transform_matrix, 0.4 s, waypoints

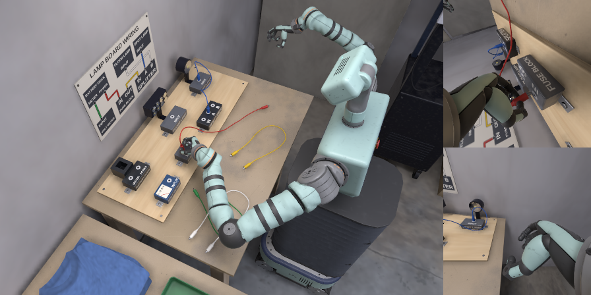R 470 -401 1082, 23 52 -82, 91 -41 0, 24, tips 13 14 90, 13 65 92, 5 36 62. L 613 192 956, 85 20 -49, -24 97 -2, 1, tips 15 -28 90, 16 -46 92, 5 -38 52. Base. Camera 93 855 2120, 26 -51 -82, -89 -45 0
right matrix: 0.337 0.913 0.229 0.470 0.752 -0.408 0.517 -0.401 0.566 -0.002 -0.825 1.082; gripper: 0.024; thumb: 0.013 0.014 0.090; index: 0.013 0.065 0.092; middle: 0.005 0.036 0.062
left matrix: -0.468 -0.239 0.851 0.613 -0.129 0.971 0.202 0.192 -0.874 -0.015 -0.485 0.956; gripper: 0.001; thumb: 0.015 -0.028 0.090; index: 0.016 -0.046 0.092; middle: 0.005 -0.038 0.052
base: 0.000 0.000 0.000

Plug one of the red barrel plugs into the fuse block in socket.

right matrix: 0.337 0.913 0.229 0.470 0.753 -0.408 0.517 -0.401 0.566 -0.002 -0.825 1.082; thumb: 0.013 0.014 0.091; index: 0.013 0.065 0.091; middle: 0.005 0.037 0.061
left matrix: -0.467 -0.240 0.851 0.611 -0.128 0.971 0.203 0.193 -0.875 -0.014 -0.484 0.949; gripper: 0.000; thumb: 0.018 -0.042 0.083; index: 0.019 -0.031 0.082; middle: 0.005 -0.039 0.052
